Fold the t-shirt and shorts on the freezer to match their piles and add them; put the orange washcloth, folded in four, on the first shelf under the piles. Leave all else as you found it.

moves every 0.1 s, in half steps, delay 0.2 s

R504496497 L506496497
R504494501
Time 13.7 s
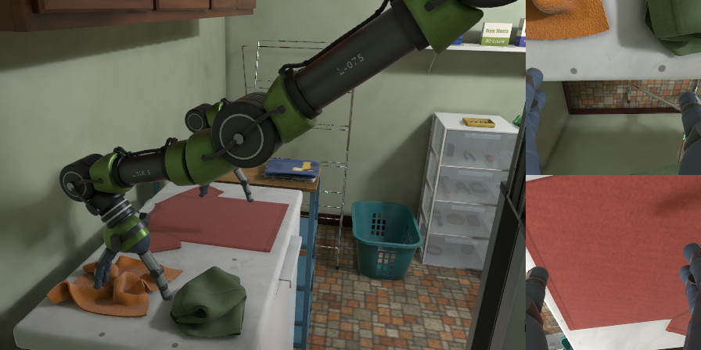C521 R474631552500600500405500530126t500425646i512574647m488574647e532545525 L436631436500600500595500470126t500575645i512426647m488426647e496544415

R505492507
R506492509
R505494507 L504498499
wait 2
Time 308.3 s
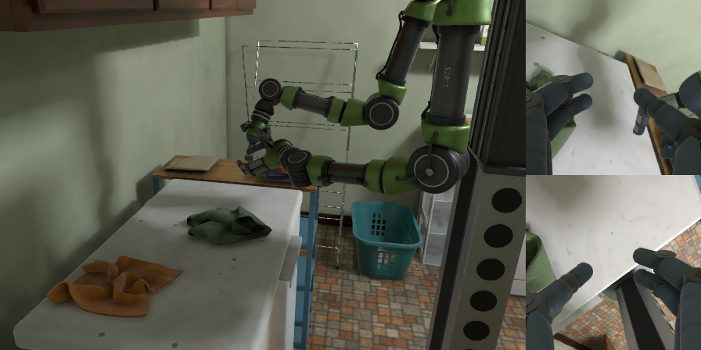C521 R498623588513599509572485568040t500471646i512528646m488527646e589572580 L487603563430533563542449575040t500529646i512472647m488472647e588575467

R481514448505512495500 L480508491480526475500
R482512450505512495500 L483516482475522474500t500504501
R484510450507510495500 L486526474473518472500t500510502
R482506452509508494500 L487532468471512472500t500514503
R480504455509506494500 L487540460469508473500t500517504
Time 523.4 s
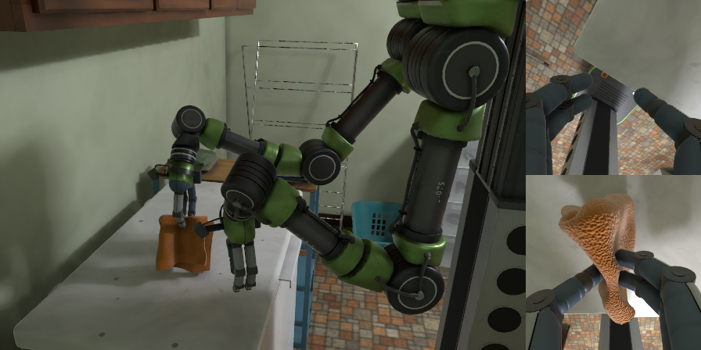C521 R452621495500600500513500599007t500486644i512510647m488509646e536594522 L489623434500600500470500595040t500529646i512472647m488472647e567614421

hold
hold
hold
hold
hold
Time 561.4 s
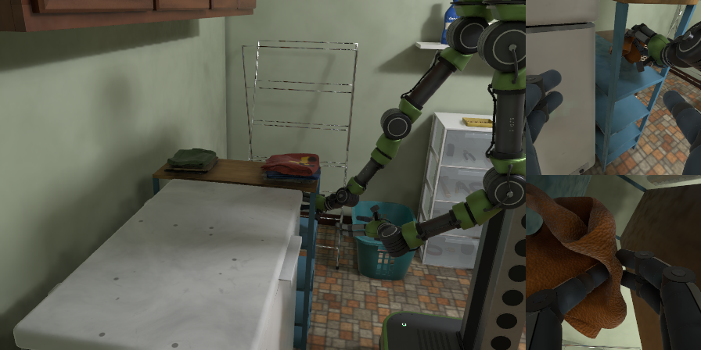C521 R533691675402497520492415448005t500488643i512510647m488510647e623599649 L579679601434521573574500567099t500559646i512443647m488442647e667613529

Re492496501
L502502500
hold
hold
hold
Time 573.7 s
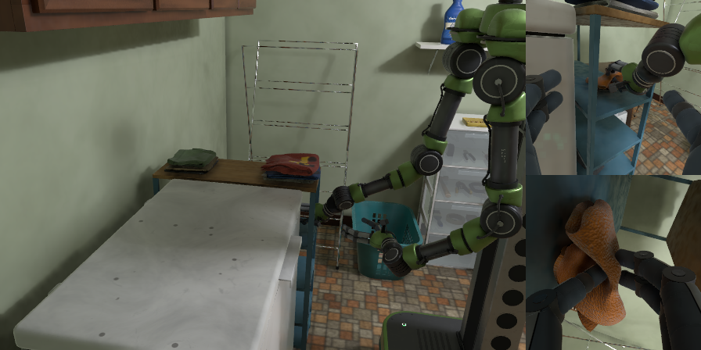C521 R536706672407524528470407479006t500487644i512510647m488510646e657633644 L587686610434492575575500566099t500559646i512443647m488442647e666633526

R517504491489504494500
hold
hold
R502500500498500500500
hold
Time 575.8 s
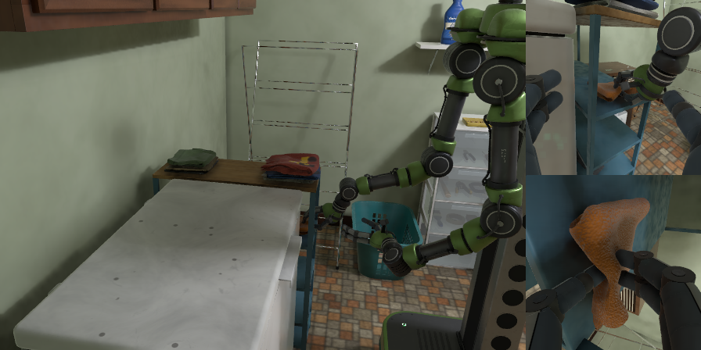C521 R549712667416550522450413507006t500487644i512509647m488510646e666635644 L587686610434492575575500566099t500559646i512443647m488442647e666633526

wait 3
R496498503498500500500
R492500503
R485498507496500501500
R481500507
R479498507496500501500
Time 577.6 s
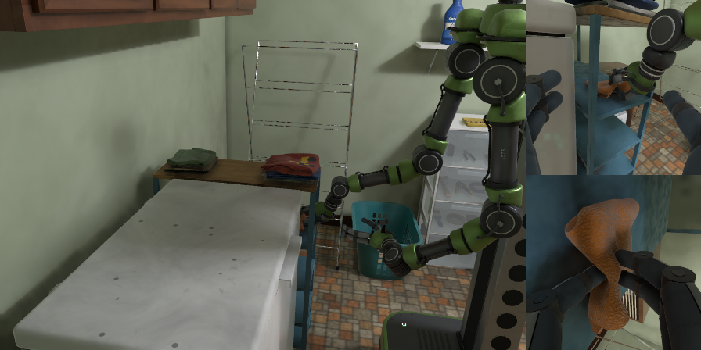C521 R541712669415550519451413511006t500487644i512509647m488510646e657633646 L587686610434492575575500566099t500559646i512443647m488442647e666633526

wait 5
R500496500t500514494i500486494m500489495
Rt500504498i500497497m500498498
R502494500t500493501i500509499m500509500
R502492500t500489502i500513500m500513501
R502492500t500488502i500513500m500513501
R500492500i500508500m500508500
Rt500498500i500503500m500503500
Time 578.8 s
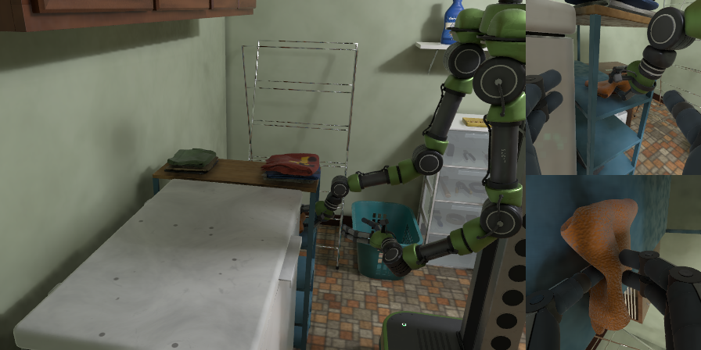C521 R541711669415550519451413511026t500478646i512520647m488521647e657633646 L587686611434492575575500566099t500559646i512443647m488442647e666633526

hold
Rm500499500
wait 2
R512498496500500498500
R521500495499500496500
R537502490499500494500
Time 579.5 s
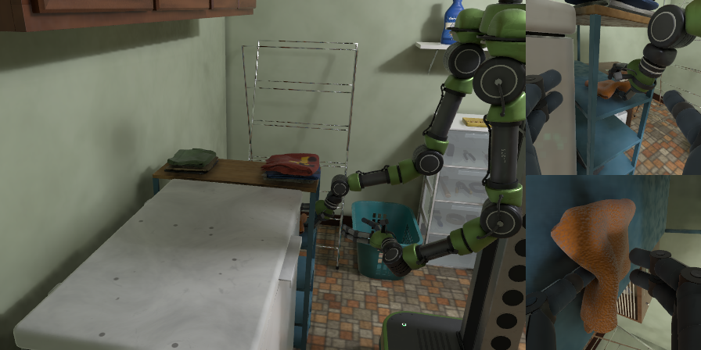C521 R541711669415550519451413511031t500475646i512523647m488523647e658633646 L587686610434492575575500566099t500559646i512443647m488442647e666633526

R547502488499500494500
R552502485497500492500
R555502487497500492500
R553500487499500492500
R555500487499500494500
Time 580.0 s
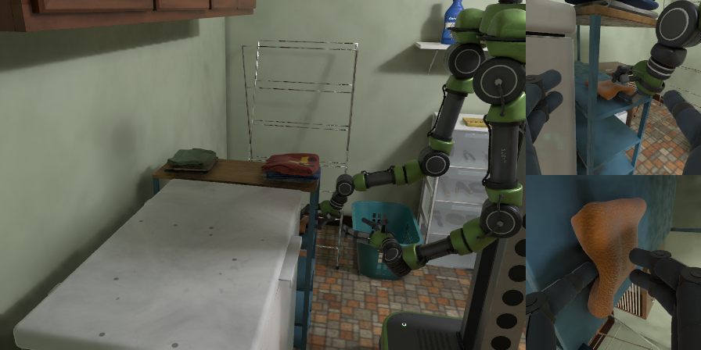C521 R551711667418555518447416512031t500475646i512523647m488523647e666635644 L587686610434492575575500566099t500559646i512443647m488442647e666633526

R553498487499500494500
R553496489499498494500
R550486498499494496500
R546476507500490498500
R543466513500486500500
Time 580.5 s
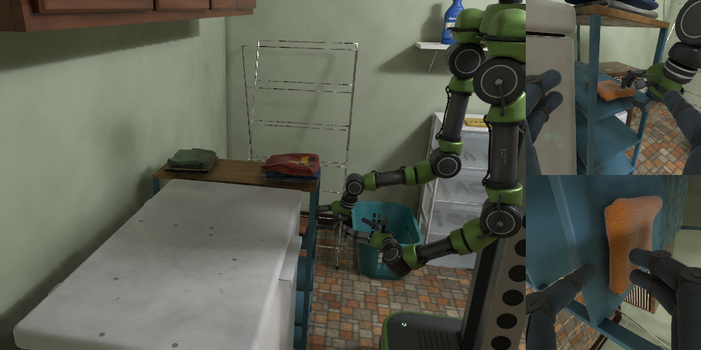C521 R561711665421558517443419512031t500475646i512523647m488523647e676635642 L587686610434492575575500566099t500559646i512443647m488442647e666633526

R541462514500484500500
R541464514500484500500
R539464514500484500500
R532470513500488500500
R526476510500490500500
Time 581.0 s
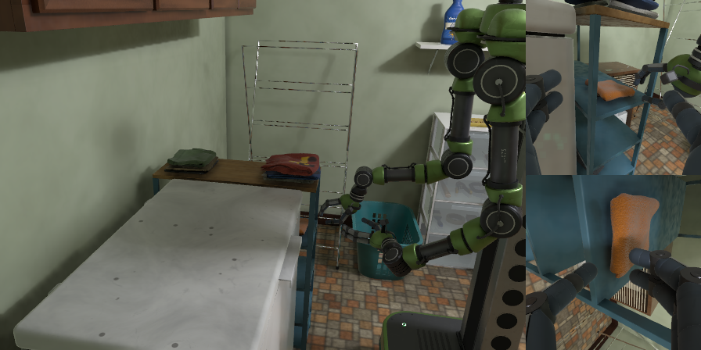C521 R570704667420559508441419506031t500475646i512523647m488523647e685634639 L587686611434492575575500566099t500559646i512443647m488442647e666633526

R515486506
hold
hold
hold
hold
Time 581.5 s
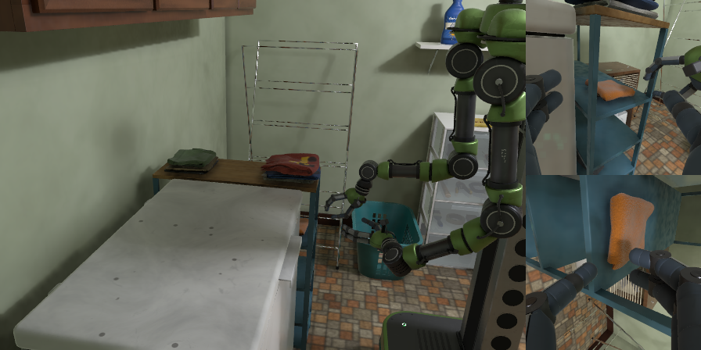C521 R574701669419559504441419503031t500475646i512523647m488523647e687634637 L587686611434492575575500566099t500559646i512443647m488442647e666633526

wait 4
R506492509500492500500 L498500514500498500500
R513482520500484500500 L495498529500494500500
R522466535500474502500 L490498552498490500500
R529456544500468502500 L486498565498486498500
R533450551500462502500 L484498576498484498500
R533450553500460500500 L482498578497484496500
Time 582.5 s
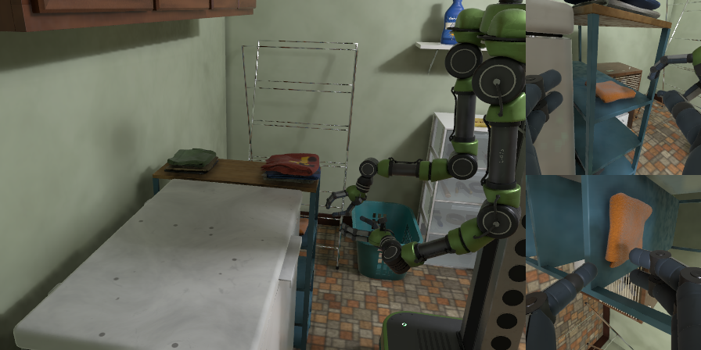C521 R576697673419559496441419497031t500475646i512523647m488523647e686634635 L585686616431492572572500569099t500559646i512443647m488442647e662634525

R533450555500460500500 L485500580495484497500
R531450554500462500500 L484500578495484497500
R527456544500466500500 L489500567498486498500
R522466533500474500500 L492500550498490498500
R513480518502484500500 L496500527498494498500
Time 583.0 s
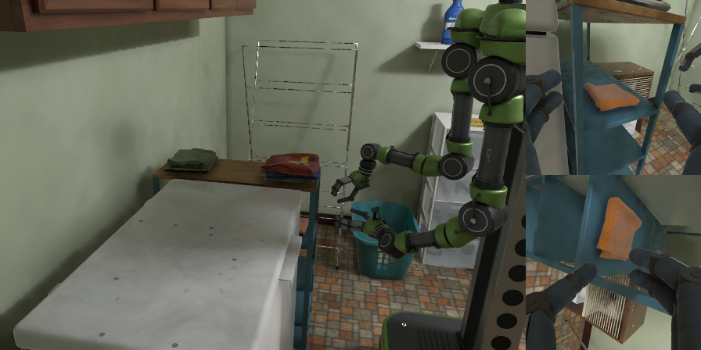C521 R584686684424558472445419480031t500475646i512523647m488523647e679635638 L581686633422495563563500578099t500559646i512443647m488442647e653635531

R507490507
hold
R502498498500500500500
hold
L500498500
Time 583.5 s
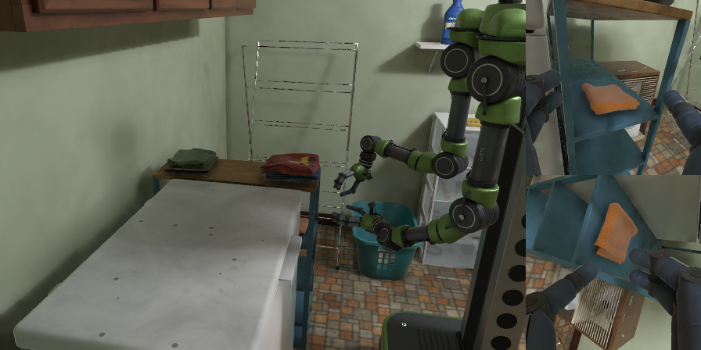C521 R586683687427559465447419475031t500475646i512523647m488523647e677635639 L580686638420496560560501580099t500559646i512443647m488442647e651635534

hold
hold
hold
L502498498
hold
R502498498 L502498498
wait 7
R506494499t500493500i500507500m500508500 L504494497
R510490496t500484500i500516500m500516500 L506488497
R513484496t500477500i500523500m500524500 L510482496
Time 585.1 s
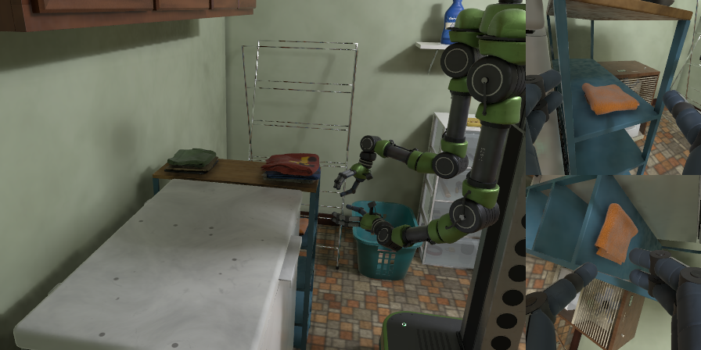C521 R586683687427559465447419475037t500472646i512526647m488526647e677635639 L580686638420497560560501580099t500559646i512443647m488442647e651635533

R517482495t500476500i500524500m500524500 L512478496
R519480495 L513476496
R521478495 L513474496
R521478495 L513474496
R521478495 L513474496
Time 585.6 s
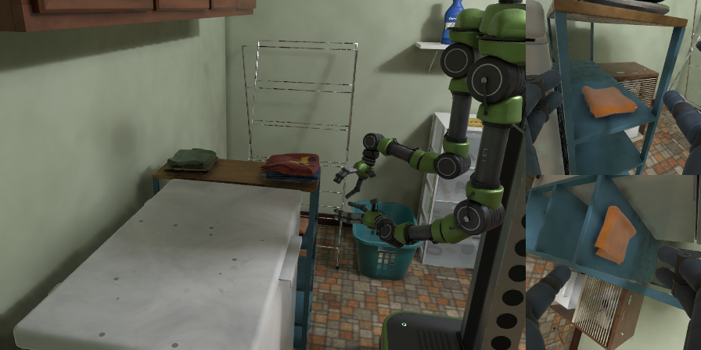C521 R589679686427559465447419475088t500447646i512552647m488552647e679635637 L582681638420497560560501580099t500559646i512443647m488442647e654635529

R521478493 L514474498
R521478493 L513474496
R521478495 L513474496
R521478495 L513474496
R521480495 L513474496
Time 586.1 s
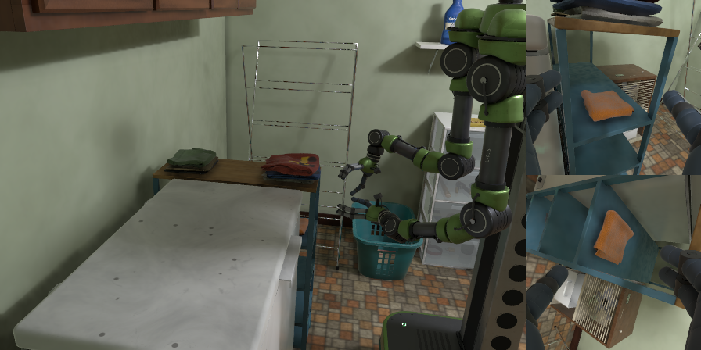C521 R594674685427559466447419475090t500446646i512553647m488553647e681634634 L585675637420497560560501580099t500559646i512443647m488442647e656634525

R519480495 L513474496
R517482495 L510478496
R513484496 L508484497
hold
L504496499
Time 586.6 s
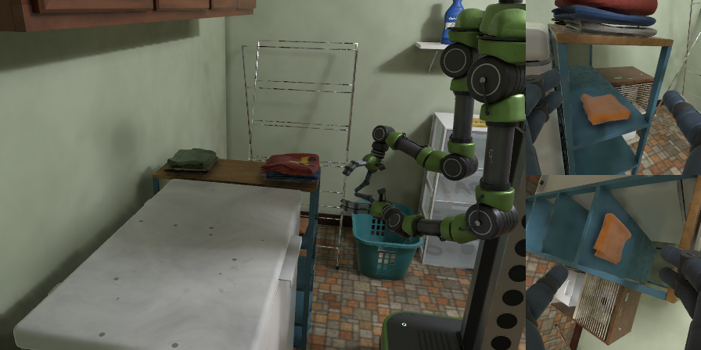C521 R598671684427559465447419475090t500446646i512553647m488553647e682634632 L587671636420497560560501580099t500559646i512443647m488442647e658634521

hold
hold
hold
hold
hold
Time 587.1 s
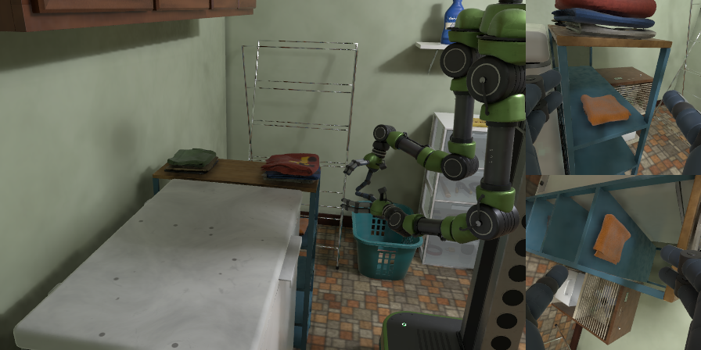C521 R598671684427559465447419475090t500446646i512553647m488553647e682634632 L587671636420497560560501580099t500559646i512443647m488442647e658634521

hold
hold
hold
hold
hold
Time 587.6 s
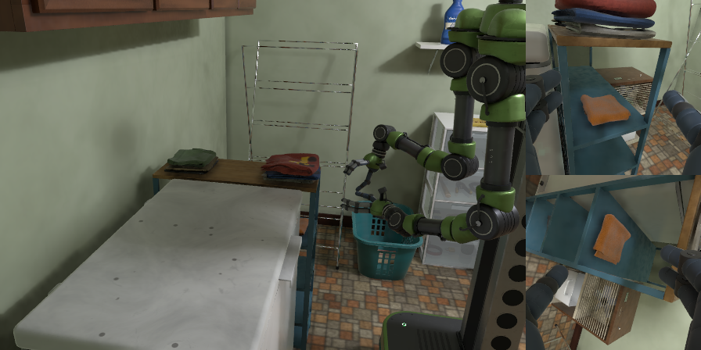C521 R598671684427559465447419475090t500446646i512553647m488553647e682634632 L587671636420496560560501580099t500559646i512443647m488442647e658634521

done
